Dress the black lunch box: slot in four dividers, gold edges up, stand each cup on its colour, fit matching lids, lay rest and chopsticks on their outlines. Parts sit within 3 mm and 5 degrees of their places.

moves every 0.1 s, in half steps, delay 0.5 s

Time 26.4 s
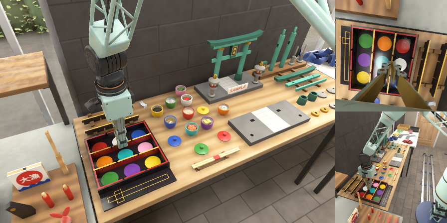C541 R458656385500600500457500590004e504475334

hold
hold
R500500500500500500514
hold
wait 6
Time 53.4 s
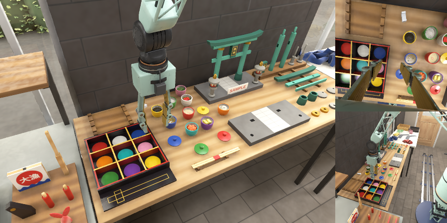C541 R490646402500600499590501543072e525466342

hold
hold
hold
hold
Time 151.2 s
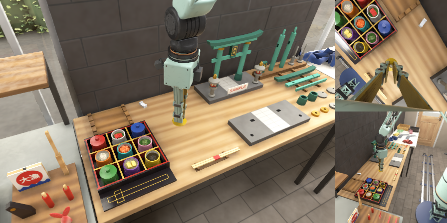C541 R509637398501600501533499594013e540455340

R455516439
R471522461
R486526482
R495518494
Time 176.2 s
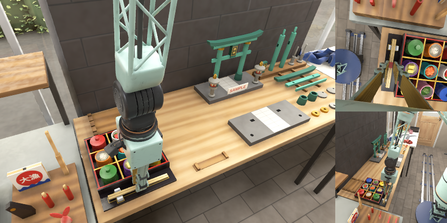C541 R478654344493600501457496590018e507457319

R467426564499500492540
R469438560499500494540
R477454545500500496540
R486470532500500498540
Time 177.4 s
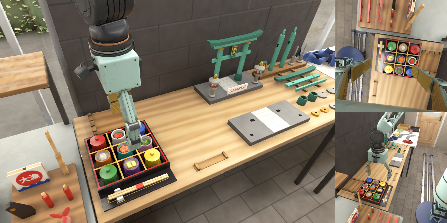C541 R469613362500600500456500590159e521439307

hold
hold
hold
hold
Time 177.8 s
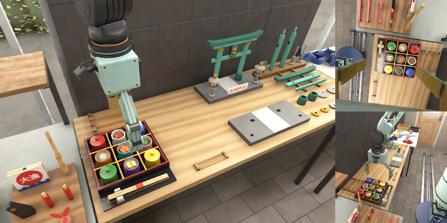C541 R469614362500600500456500590176e521439307

hold
hold
hold
hold
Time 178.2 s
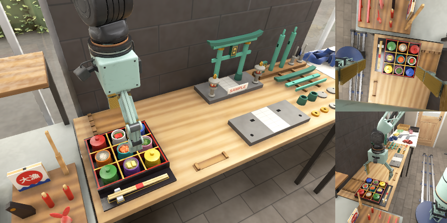C541 R469614362500600500456500590176e521439307

hold
hold
hold
hold
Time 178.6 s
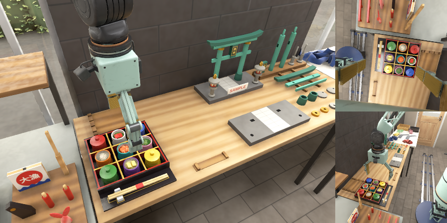C541 R469614362500600500456500590176e521439307

done
